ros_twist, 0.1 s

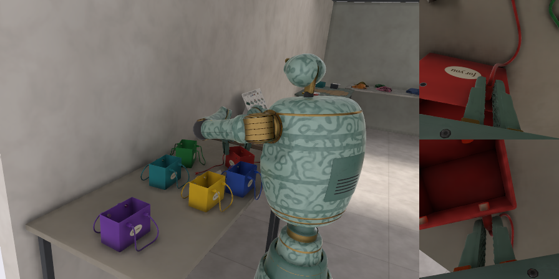R 531 -102 99, 2 17 -99, 99 -13 -1, 11. L 546 25 98, -2 -15 -99, 99 -13 0, 11. Base. Camera -738 973 688, 80 -52 -31, -53 -85 6

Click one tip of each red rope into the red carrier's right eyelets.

right_twist: {linear: {x: 0.005, y: 0.004, z: -0.002}, angular: {x: 0.00, y: 0.00, z: 0.00}}
right_gripper: {position: 0.000}
left_twist: {linear: {x: 0.000, y: -0.009, z: 0.001}, angular: {x: 0.00, y: 0.00, z: 0.00}}
left_gripper: {position: 0.000}
cmd_vel: {linear: {x: 0.000, y: 0.000}, angular: {z: 0.00}}
